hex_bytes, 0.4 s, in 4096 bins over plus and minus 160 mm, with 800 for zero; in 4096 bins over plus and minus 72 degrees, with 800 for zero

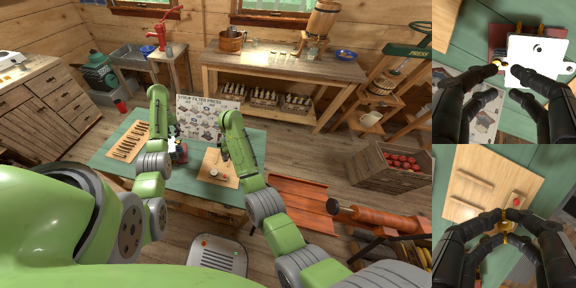R 56 642 400, 1 100 1, 21 1 -98, 0, tips 19 -7 146, 18 8 146, -18 9 145, -18 -6 146. L -241 623 532, 0 100 0, -97 0 -23, 14, tips 18 15 146, 18 -15 146, -18 -15 147, -18 15 147. Base. Camera 843, 0 80 60, 100 0 0

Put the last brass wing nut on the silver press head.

7753EF8197E67F769EFFF8008297E28007BA7D38007B47DA8008507CE7F2803809800800800E2F800800800800800800800800800800800800800800800
